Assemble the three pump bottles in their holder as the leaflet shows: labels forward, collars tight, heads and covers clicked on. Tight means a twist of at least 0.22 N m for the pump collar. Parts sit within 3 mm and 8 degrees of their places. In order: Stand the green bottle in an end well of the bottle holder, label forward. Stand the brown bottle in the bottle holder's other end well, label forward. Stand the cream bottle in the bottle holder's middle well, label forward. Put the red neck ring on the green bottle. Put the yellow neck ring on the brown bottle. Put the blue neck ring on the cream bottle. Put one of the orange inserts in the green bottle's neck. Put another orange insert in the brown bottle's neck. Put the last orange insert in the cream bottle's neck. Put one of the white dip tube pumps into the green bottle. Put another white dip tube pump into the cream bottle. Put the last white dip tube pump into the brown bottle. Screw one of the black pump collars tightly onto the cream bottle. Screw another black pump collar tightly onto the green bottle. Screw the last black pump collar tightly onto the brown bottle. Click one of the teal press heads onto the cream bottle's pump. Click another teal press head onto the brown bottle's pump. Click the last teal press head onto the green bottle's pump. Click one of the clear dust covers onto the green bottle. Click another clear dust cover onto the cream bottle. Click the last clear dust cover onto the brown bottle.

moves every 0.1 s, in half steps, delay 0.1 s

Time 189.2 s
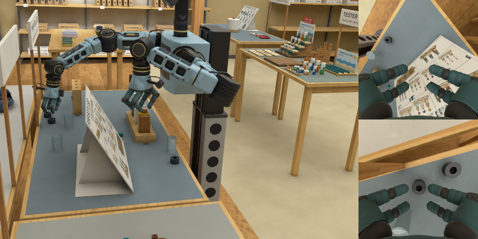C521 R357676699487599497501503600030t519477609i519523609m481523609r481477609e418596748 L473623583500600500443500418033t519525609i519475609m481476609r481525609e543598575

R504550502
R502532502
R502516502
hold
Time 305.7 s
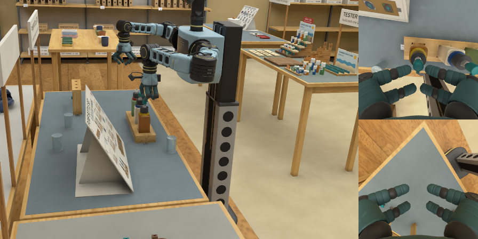C521 R426640817501600500597499474028t519478609i519522609m481522609r481478609e486593862 L474639669499600501468499595025t519521608i519479607m481486606r481514606e528588613

R445520479498386504500 L527402441500476498500i500501501
R447518479498386502500 L543428408500456498500m500497502r500503502
R449518481500386502500 L555454383500438498500t500500501i500500501
R449518481500386504500 L564478365498426498500
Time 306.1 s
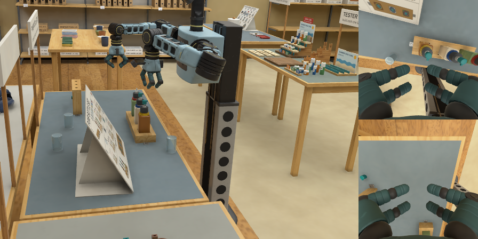C521 R416644814501600500591499541028t519478609i519522609m481522609r481478609e477590858 L479624658499600501452498588026t519521608i519479608m481480608r481520609e542588613

R449518481500386504500e453484475 L564492361498422496500e613540522
R449518481500386502500 L559498373498432496500e589540525
R447518481500386502500 L550500395498446498500
R447520483500386502500 L538500424496462498500
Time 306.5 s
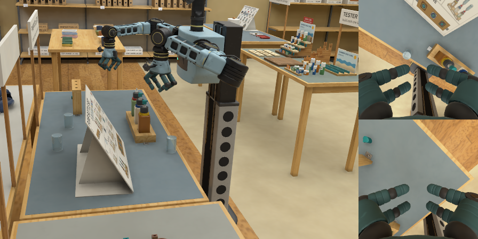C521 R407648811501600500544500590028t519478609i519522609m481522609r481478609e468588853 L488622635499600501420499560026t519521609i519479609m481479609r481521609e559595617

R445520483498386502500 L527500449496476498500
R445520481498386502500 L516500473
R441520481500388502500e454492459
R439522479500388504500
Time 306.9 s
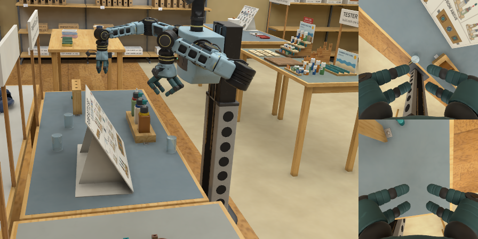C521 R397651807501600500478501597028t519478609i519522609m481522609r481478609e460587847 L492622627500600500413500549026t519521609i519479609m481479609r481521609e563596619

R437522478500392504500
R441522479500404502500
R447518481500418502500
R459516486500440502500
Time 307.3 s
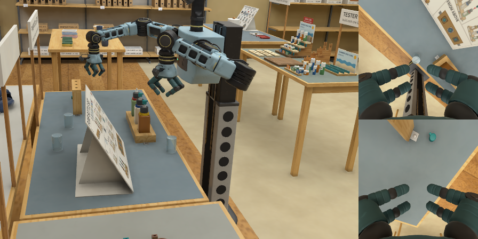C521 R386655804501600500425500566028t519478609i519522609m481522609r481478609e452588838 L493622626500600500413500549026t519521609i519479609m481479609r481521609e563596619

R468510490498458502500
R482504495500476502500
hold
R500500500
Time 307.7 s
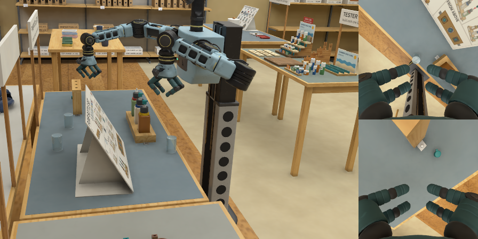C521 R381657802500600500411500546028t519478609i519522609m481522609r481478609e449589834 L493622626500600500413500549026t519521609i519479609m481479609r481521609e563596619

hold
hold
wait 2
L500498502
hold
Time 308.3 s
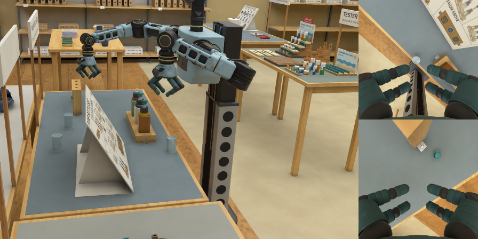C521 R381657802500600500411500546028t519478609i519522609m481522609r481478609e449589834 L492622626500600500413500549026t519521609i519479609m481479609r481521609e563596619

hold
hold
B501500500
B508500500
B521500499
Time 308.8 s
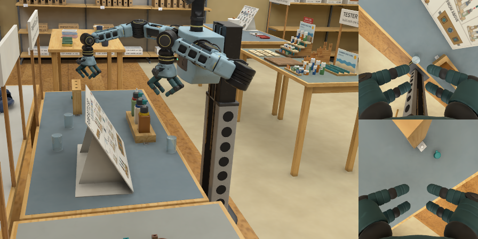C521 R381657802500600500411500546028t519478609i519522609m481522609r481478609e448589834 L492622626500600500413500549026t519521609i519479609m481479609r481521609e561596618

B533499499
B539499499
B538499499
B529499499
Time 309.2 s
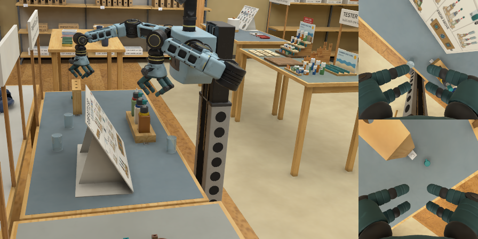C521 R366658799500600500411500546028t519478609i519522609m481522609r481478609e433589831 L477622623500600500413500549026t519521609i519479609m481479609r481521609e546596615

B515500499
hold
hold
R504498500
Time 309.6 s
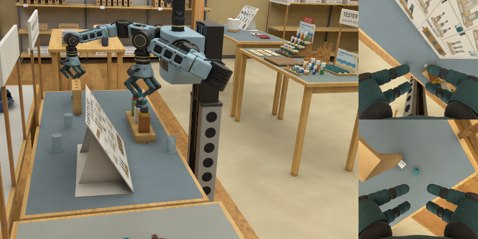C521 R361657798500600500411500546028t519478609i519522609m481522609r481478609e430588831 L472622622500600500413500549026t519521609i519479609m481479609r481521609e543596614

hold
hold
hold
hold
